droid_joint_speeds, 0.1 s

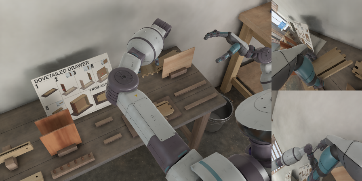R joints 33 38 14 119 104 -45 20, 645 -263 371, 16 98 -15, 90 -8 43, 110, tips 22 -7 153, 30 123 155, 6 124 154. L joints 122 12 -103 68 84 -101 124, 838 -3 199, -17 -18 -97, -29 -93 23, 84, tips 21 -7 154, 30 -111 155, 6 -112 154. Torso joints 451. Base. Camera -43 493 1266, 56 -26 -79, -46 -89 -3

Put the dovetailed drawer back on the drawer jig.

[-0.34, -0.21, 0.23, 0.01, 0.28, -0.35, -0.75, 0.07, 0.000, 0.000, 0.000, 0.000, 0.000, 0.000, 0.000, 0.000, 0.000, -0.02, -0.02, 0.35, 0.01, 0.47, -0.25, 0.44, 0.42, 0.000, 0.000, 0.000, 0.000, 0.000, 0.000, 0.000, 0.000, 0.000, 0.009, 0.000, 0.000, 0.00]
